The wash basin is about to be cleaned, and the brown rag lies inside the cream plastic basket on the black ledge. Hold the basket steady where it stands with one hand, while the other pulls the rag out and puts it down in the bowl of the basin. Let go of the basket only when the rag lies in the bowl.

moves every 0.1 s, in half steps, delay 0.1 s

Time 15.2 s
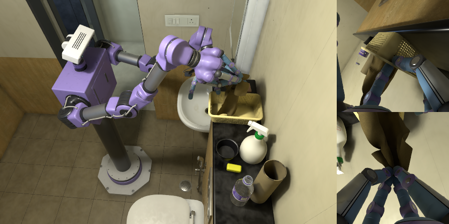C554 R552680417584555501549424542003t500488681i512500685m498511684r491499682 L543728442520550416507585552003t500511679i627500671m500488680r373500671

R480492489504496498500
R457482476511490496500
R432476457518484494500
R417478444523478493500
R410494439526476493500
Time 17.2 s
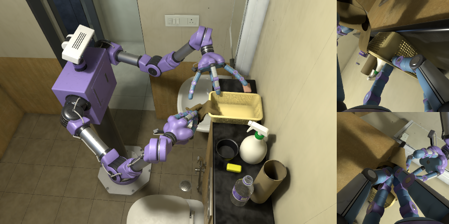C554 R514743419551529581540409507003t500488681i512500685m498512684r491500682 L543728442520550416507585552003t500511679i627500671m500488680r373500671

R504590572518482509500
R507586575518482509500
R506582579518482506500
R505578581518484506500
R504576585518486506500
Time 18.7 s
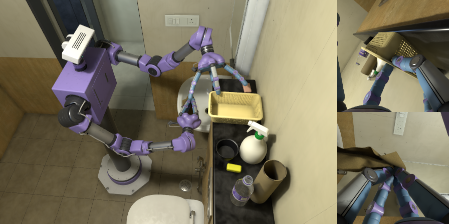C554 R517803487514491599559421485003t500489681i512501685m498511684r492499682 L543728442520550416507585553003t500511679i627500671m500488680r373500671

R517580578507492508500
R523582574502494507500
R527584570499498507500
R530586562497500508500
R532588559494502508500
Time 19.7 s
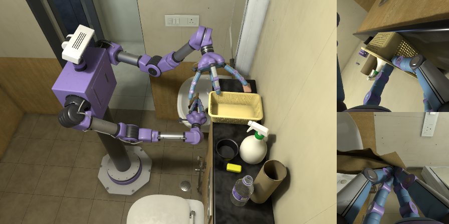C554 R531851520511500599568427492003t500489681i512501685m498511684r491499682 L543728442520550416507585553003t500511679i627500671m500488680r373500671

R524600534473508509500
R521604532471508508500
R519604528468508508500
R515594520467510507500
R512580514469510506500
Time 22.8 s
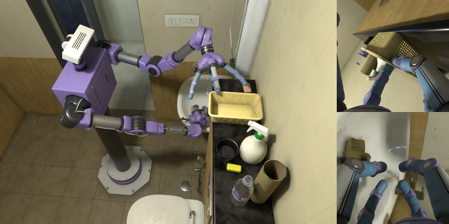C554 R537887532520535592575434509041t500470679i530500679m500530678r471500678 L543728442520550416507585552003t500511679i627500671m500489680r373500671

R500494490503498500500t500494500i507500500m500506500r493500500 Lt500497498m500507496
R499486476508496499500t500482500i519500500m500518500r481500500 Lt500499500m500502499
R495478461513496500500t500476500i524500500m500524500r476500500 Lt500501500m500499500
R490472451517494498500 Lt500503500m500496500
R485462448521492496500t500491500 Lt500505500m500495500
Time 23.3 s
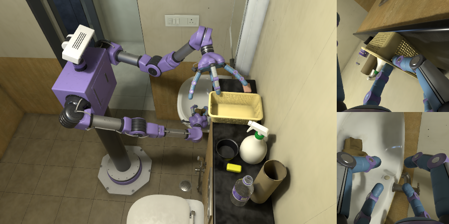C554 R536882525517527595574433505083t500448679i551500679m500550678r450500678 L543728442520550416507585552006t500512679i627500671m500487680r373500671

R483454448525492494500 Lt500516499i509500494m500483498r491500494
R472450455527492496500 Lt500524500i513500491m500474499r487500491
R464442461525492494500 L499498502t500521499i514500490m500475499r486500490
R465436470522494495500 L498496506t500516500i511500492r489500492
R467432477519494495500 L496490515i507500494r493500494
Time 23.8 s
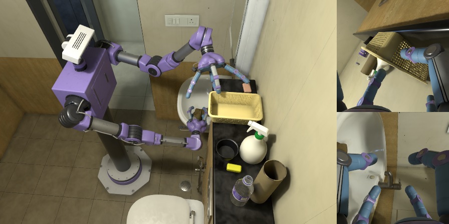C554 R529867513513506599571429496090t500445679i554500679m500554678r446500678 L543728443520550416507585552058t500538679i641500661m500461678r359500661

R472428483517494495500 L491484524i504500496r496500496
R477426487514496496500 L488480531i502500498r498500498
R481424492511496496500 L479474539
R485424496511496496500 L471470543
R494428501511498496500 L460464545
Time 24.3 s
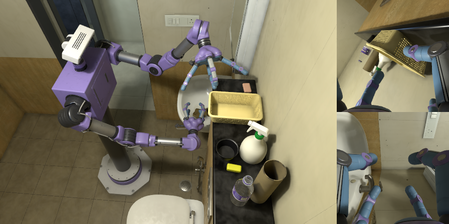C554 R523847510510496599568428490090t500445679i554500679m500555678r446500678 L539722452520550416507585552065t500542679i646500657m500458679r354500657

R503436505508500496500 L452462544
R509448505 L445462541
R512458504502500497500 L446466536
R510472503 L457474525
R508484503 L472484516
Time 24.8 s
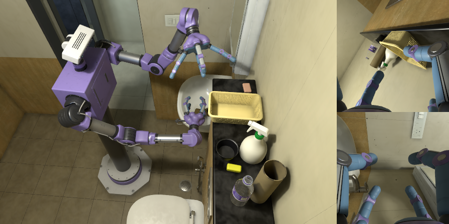C554 R525834511510492599566426488090t500445679i554500679m500555678r446500678 L526713462521550416507585552065t500542679i646500658m500458679r354500658

R503494502500502500500 L487492507
hold
L500500500
hold
hold
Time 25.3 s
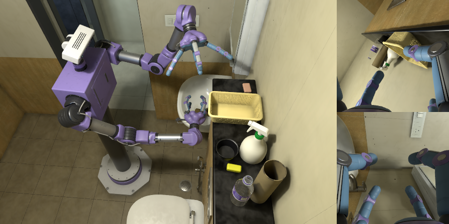C554 R526834511510492599566426487090t500445679i554500679m500555678r446500678 L524712463520550416507585552065t500542679i646500658m500458679r354500658

hold
hold
hold
hold
hold
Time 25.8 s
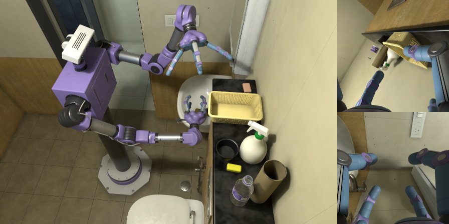C554 R526834511510492599566426487090t500445679i554500679m500555678r446500678 L524712463520550416507585552065t500542679i646500658m500458679r354500658

hold
hold
hold
hold
hold
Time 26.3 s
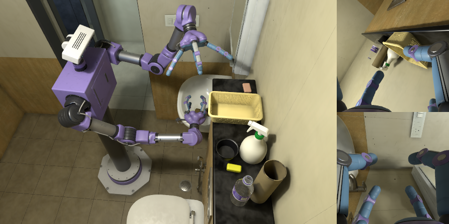C554 R526834511510492599566426487090t500445679i554500679m500555678r446500678 L524712463520550416507585552065t500542679i646500658m500458679r354500658

done
